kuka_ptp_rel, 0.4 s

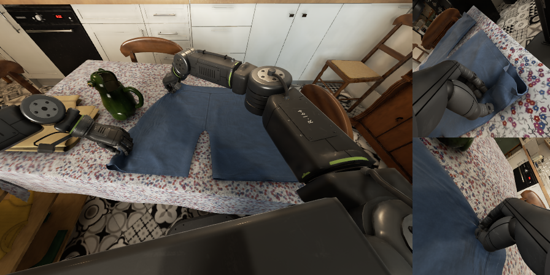R joints 88 7 -94 48 92 -45 -19, 693 28 -28, 18 -8 -98, 56 83 3, 0, tips 15 42 99, 13 51 104, 3 49 103, -11 48 102, -23 50 92. L joints 89 70 -94 113 123 -67 -67, 402 214 -26, 0 -3 -100, 20 98 -3, 17, tips 12 -22 105, 17 -52 106, 3 -51 105, -11 -49 102, -24 -49 92. Torso joints 516. Base. Head -11 54. Camera 123 -13 376, 57 -12 -81, -20 -98 0

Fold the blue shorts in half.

R: PTP_REL {A1 -0.03, A2 -0.09, A3 0.05, A4 -0.19, A5 0.05, A6 -0.04, A7 -0.13}
R: SET_thumb({thumb_x 0.4, thumb_y 3.6, thumb_z -2.1})
R: SET_index({index_x -0.9, index_y -2.0, index_z -1.3})
R: SET_middle({middle_x -0.4, middle_y -2.8, middle_z 0.0})
R: SET_ring({ring_x 0.0, ring_y -2.8, ring_z 0.1})
R: SET_little({little_x -0.1, little_y -3.2, little_z 0.0})
L: PTP_REL {A1 -0.01, A2 -0.04, A3 0.00, A4 -0.08, A5 0.03, A6 -0.03, A7 -0.04}
L: GRIP(0.3)
L: SET_thumb({thumb_x -0.1, thumb_y 2.7, thumb_z 0.4})
L: SET_index({index_x 0.1, index_y 5.3, index_z 1.2})
L: SET_middle({middle_x -0.1, middle_y 5.9, middle_z 0.4})
L: SET_ring({ring_x 0.0, ring_y 5.7, ring_z 0.1})
L: SET_little({little_x 0.5, little_y 6.1, little_z 0.1})
